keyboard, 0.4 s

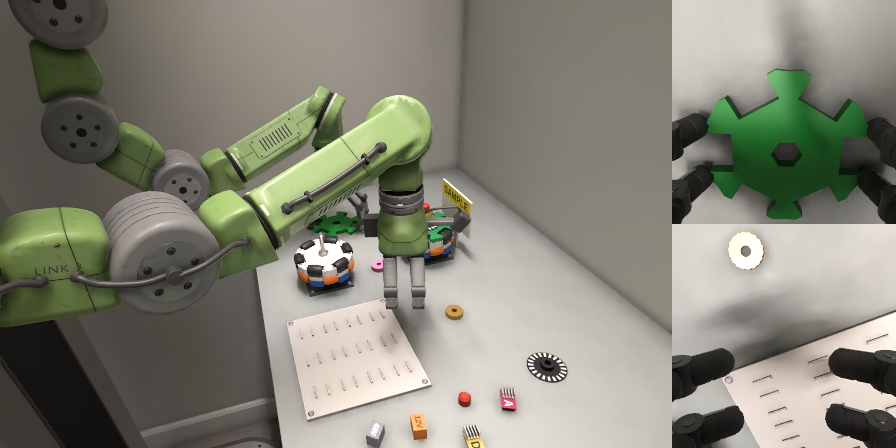R 60 438 518, 0 100 0, -11 0 -99, 51, tips 18 -35 135, 18 32 131, -18 32 131, -18 -32 131. L -48 496 846, 0 100 0, -97 0 24, 96, tips 18 58 148, 18 -54 147, -18 -54 147, -18 57 146. Base. Camera 513, -5 51 86, 99 10 0

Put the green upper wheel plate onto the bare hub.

R> x7 thumb 0 2 -2 index 0 0 1 middle 0 1 0 L> a3 r51 s24 q6 x15
